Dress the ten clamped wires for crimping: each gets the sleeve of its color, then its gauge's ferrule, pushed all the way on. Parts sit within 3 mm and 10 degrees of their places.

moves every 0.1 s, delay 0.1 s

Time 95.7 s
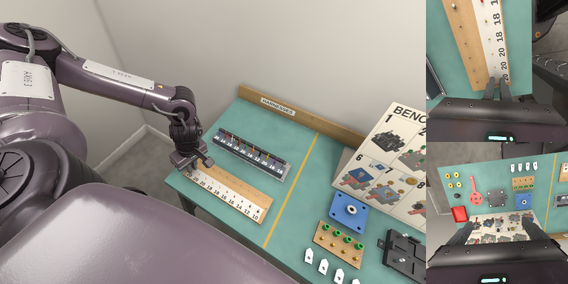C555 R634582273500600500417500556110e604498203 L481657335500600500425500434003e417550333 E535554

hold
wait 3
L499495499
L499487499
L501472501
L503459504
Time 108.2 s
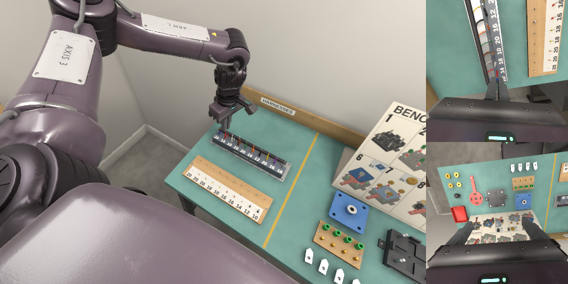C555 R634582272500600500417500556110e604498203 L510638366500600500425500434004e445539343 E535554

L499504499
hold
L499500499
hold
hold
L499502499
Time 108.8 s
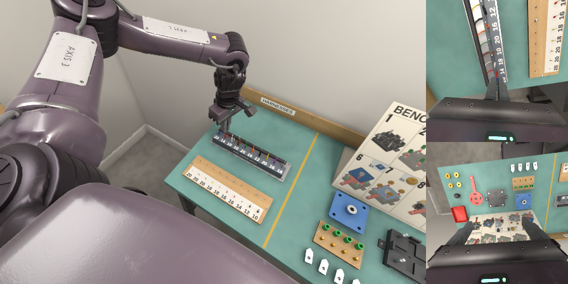C555 R634582272500600500417500556110e604498203 L510639366500600500425500434004e445540343 E535554

L500506500
L500507500
L499506499
L499504499
L499503499
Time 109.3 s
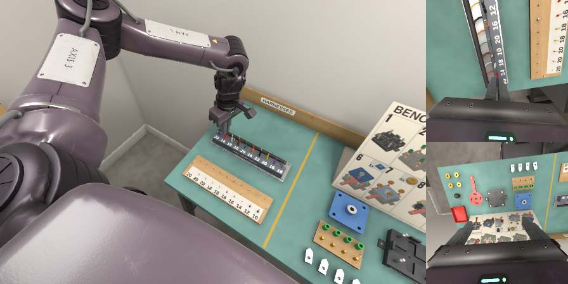C555 R634582273500600500417500556110e604498203 L510642366500600500425500434004e446541343 E535554

L499503499
L499503499500500500513
hold
hold
hold
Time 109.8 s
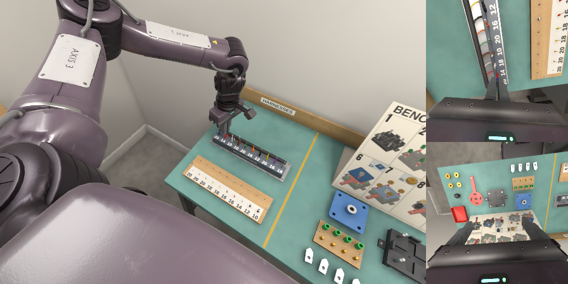C555 R634582273500600500417500556110e604498203 L510643366500600500425500434012e447542343 E535554

hold
hold
hold
hold
L499493499
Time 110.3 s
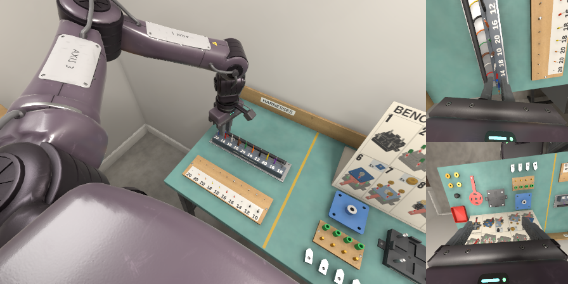C555 R634582272500600500417500556110e604498203 L510643366500600500425500434017e446542343 E535554

L499486499
L499481496
L497481491
L493487477
L488495463
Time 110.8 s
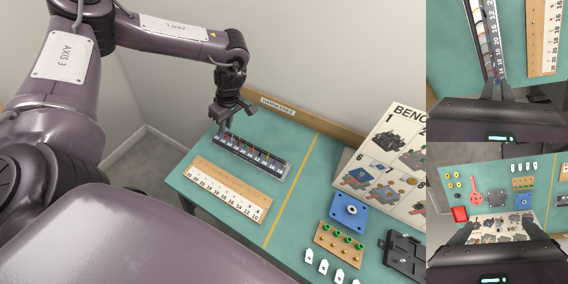C555 R634582272500600500417500556110e604498203 L509636364500600500425500434017e444539342 E535554

L486499454
L485500450
L485500449e488501497
L485503449e491501498
L487514454e498506500
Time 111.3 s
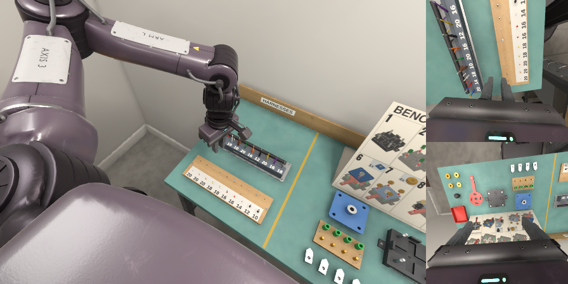C555 R634582273500600500417500556110e604498203 L502636337500600501425501434017e433540340 E535554

L489527462
L493537477
L497542490
L498533496
L499518499
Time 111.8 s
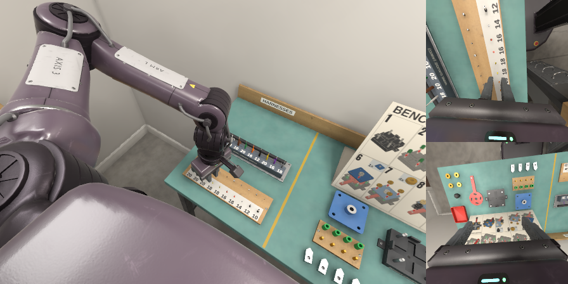C555 R634582273500600500417500556110e604498203 L498653324500600500425500434017e437548342 E535554

L499508500
L499504499
L500502499
L500502499
hold
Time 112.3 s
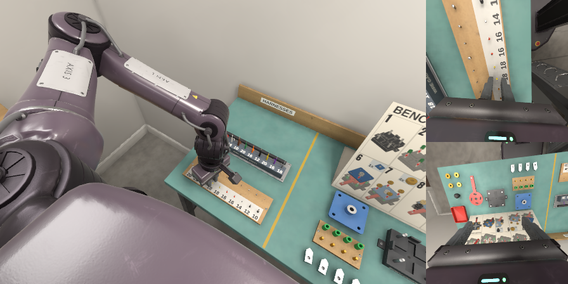C555 R634582273500600500417500556110e604498203 L498657324500600500425500434017e437550342 E535554

hold
L499499500
hold
L499499499500500500483
hold
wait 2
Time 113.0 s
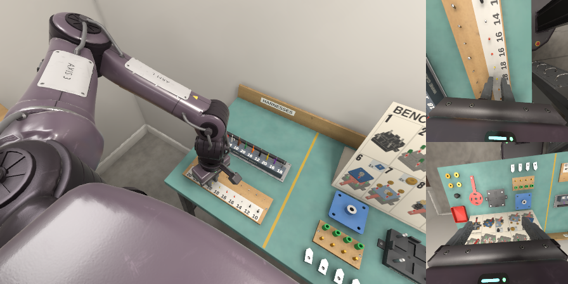C555 R634582273500600500417500556110e604498203 L498657324500600500425500434017e437550342 E535554

hold
hold
hold
hold
L499495499
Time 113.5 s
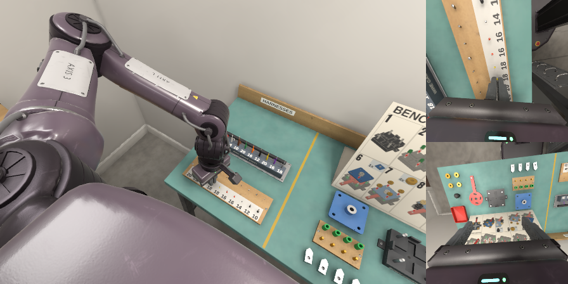C555 R634582273500600500417500556110e604498203 L498657323500600500425500434003e437550342 E535554

L499487500
L500471501
L502458504e493480497
L507456516e496477498
L512462529e502481499
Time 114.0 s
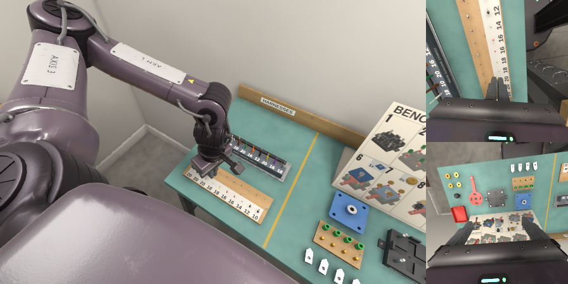C555 R634582273500600500417500556110e604498203 L500641327500600500425500434003e434542340 E535554

L518476541e511488502
L522490547e520494504
L523497550e525495505
L521499548
L519499541
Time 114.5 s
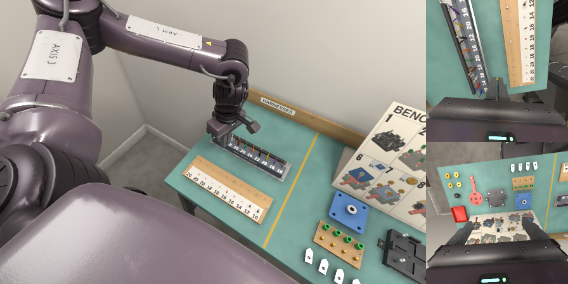C555 R634582273500600500417500556110e604498203 L510634350500600499425499434003e440538341 E535554

L515500532
L508501519
L502503508
L499505501
L499505499
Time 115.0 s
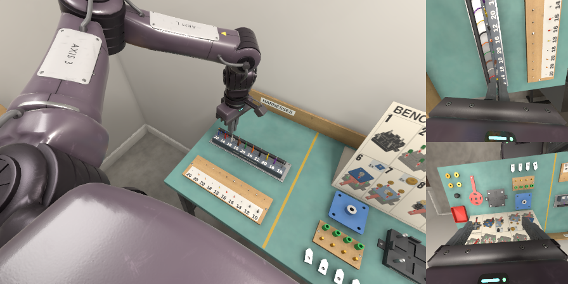C555 R634582272500600500417500556110e604498203 L515636362500600500425500434003e449539343 E535554

L499505499
L499503499
L499501499
hold
hold
L499501500
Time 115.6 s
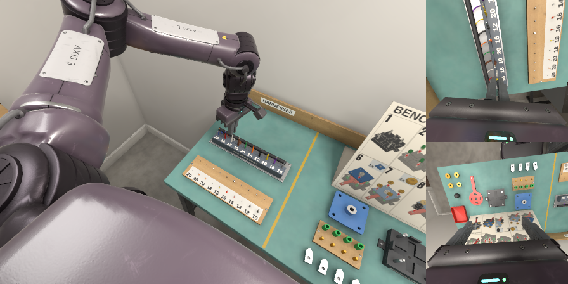C555 R634582272500600500417500556110e604498203 L515637362500600500425500434003e449539343 E535554

L499503500
L499504499
L499504499
hold
hold
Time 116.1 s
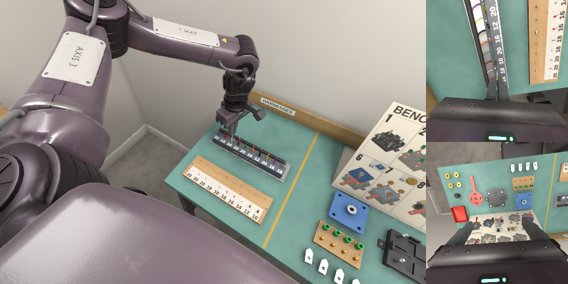C555 R634582272500600500417500556110e604498203 L515639362500600500425500434003e450540343 E535554

hold
L499502499
L499505499
L499506499
L499506499
L499505499
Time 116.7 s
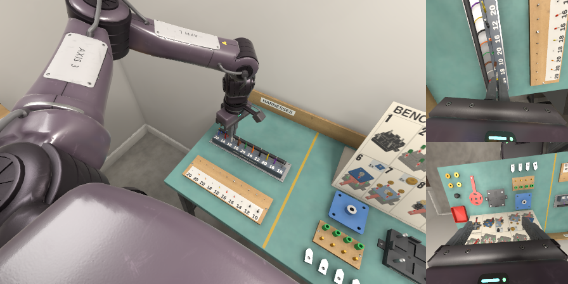C555 R634582272500600500417500556110e604498203 L515642362500600500425500434003e450541343 E535554

L499503499
L499503499
L499503499500500500514
hold
hold
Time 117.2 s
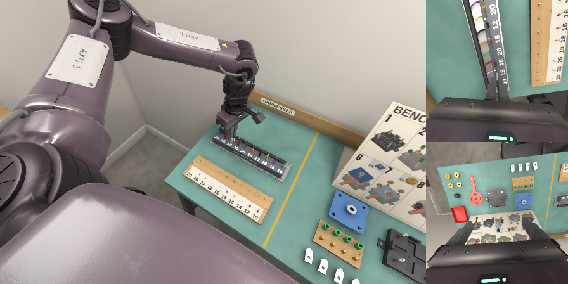C555 R634582273500600500417500556110e604498203 L516642362500600500425500434003e451542344 E535554

hold
hold
hold
hold
hold
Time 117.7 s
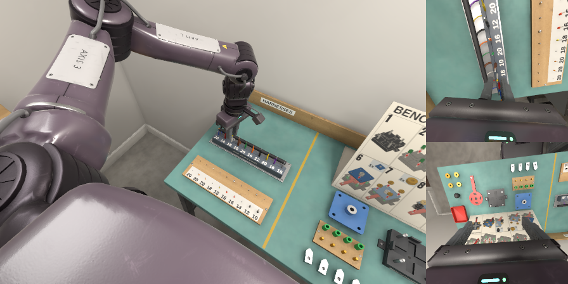C555 R634582272500600500417500556110e604498203 L515643362500600500425500434017e450542343 E535554

hold
L499493499
L499487499
L500482497
L502480491
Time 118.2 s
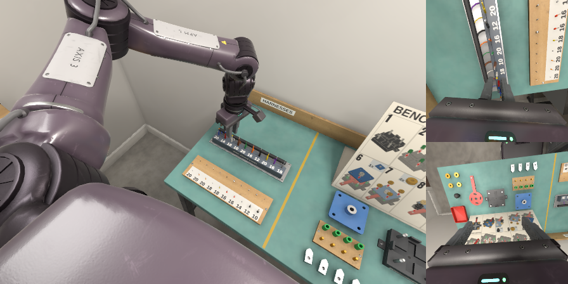C555 R634582272500600500417500556110e604498203 L516638361500600500425500434017e449540343 E535554

L505487478
L509495464
L511499455
L513499452
L513500450e518500501
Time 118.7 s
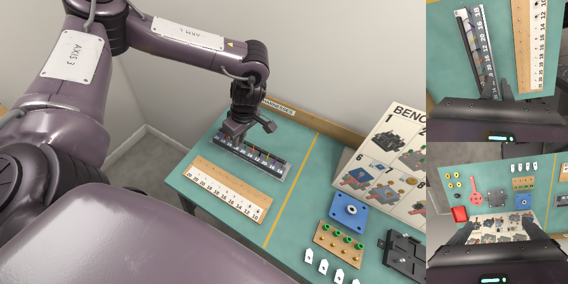C555 R634582272500600500417500556110e604498203 L520635345500600500425500434017e451539343 E535554

L513500449e523499500
L513500450e527499499
L513500450e531493497
L513500450e534493495
L512503451e534500495
